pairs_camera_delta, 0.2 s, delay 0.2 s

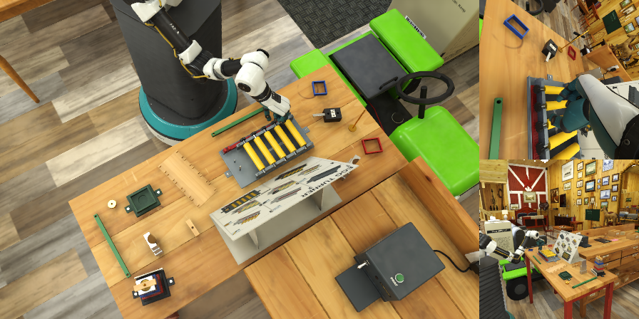R 125 -143 1372, -5 56 83, 100 7 1, 15, tips 15 26 124, 15 69 126, 6 43 74, -10 41 66, -21 39 60. Base. Camera 1315, 3 -36 -93

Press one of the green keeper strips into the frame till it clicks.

position x=-49 y=-12 z=+10 rotation rx=+18.2 ry=+13.5 rz=+20.2 grip=+1 thumb thumb_x=+0 thumb_y=+0 thumb_z=+0 index index_x=+0 index_y=+0 index_z=+0 middle middle_x=+0 middle_y=+0 middle_z=+0 ring ring_x=+0 ring_y=+0 ring_z=+0 little little_x=+0 little_y=+0 little_z=+0 | base forward=+0 left=+0 turn_left=+0.0
